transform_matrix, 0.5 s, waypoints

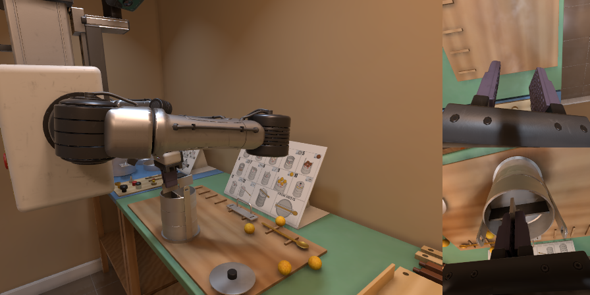R 279 -4 1055, 7 0 -100, -1 100 0, 3. L 378 264 1100, -9 -29 -95, -95 31 0, 42. Base. Camera -31 -741 1331, 55 81 -21, 82 -57 -3
right matrix: -0.998 -0.008 0.069 0.279 -0.008 1.000 0.001 -0.004 -0.069 0.000 -0.998 1.055; gripper: 0.003
left matrix: -0.293 -0.952 -0.090 0.378 -0.906 0.306 -0.293 0.264 0.307 -0.004 -0.952 1.100; gripper: 0.042
base: 0.000 0.000 0.000

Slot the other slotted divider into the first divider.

right matrix: -0.997 -0.005 0.080 0.276 -0.005 1.000 0.002 -0.005 -0.080 0.001 -0.997 1.044; gripper: 0.001
left matrix: -0.293 -0.952 -0.090 0.378 -0.905 0.306 -0.294 0.263 0.307 -0.004 -0.952 1.100
